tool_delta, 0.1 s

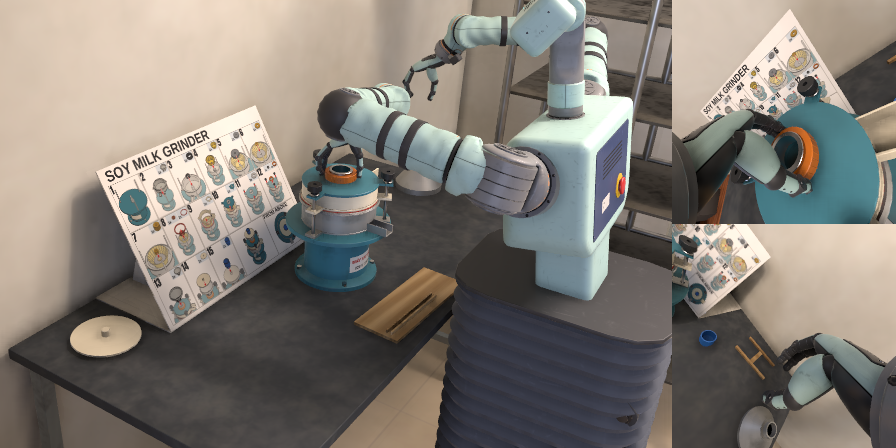R 247 639 1967, 0 100 0, -93 0 38, 39, tips 12 13 104, 20 65 105, 5 65 106. L 46 720 1640, 1 100 0, 98 -1 -19, 70, tips 12 0 104, 20 -81 106, 5 -83 105. Base. Camera 978, 2 46 89, 100 -5 0

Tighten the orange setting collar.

R501500500500500500501t500500500i499500500 L500498500500499535496t501499500i500504500m500505500 B500500500
